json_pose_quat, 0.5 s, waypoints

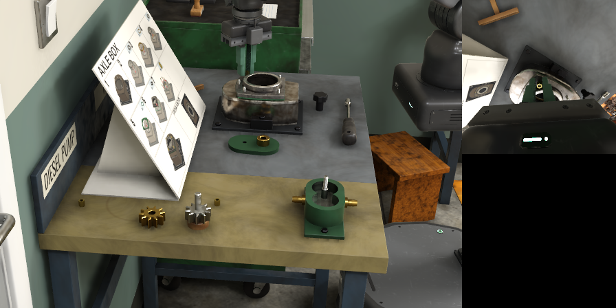R 602 94 949, 0 0 -100, -90 -44 0, 13. Base. Camera 775 1700 1608, -8 -87 -48, -100 8 2
{"arm": {"position": [0.602, 0.094, 0.949], "rotation": [0.002, 0.849, -0.529, -0.001], "gripper": 0.013}, "base": [0.000, 0.000, 0.000]}

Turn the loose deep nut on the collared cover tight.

{"arm": {"position": [0.597, 0.089, 0.950], "rotation": [0.001, 0.852, -0.523, -0.001]}}
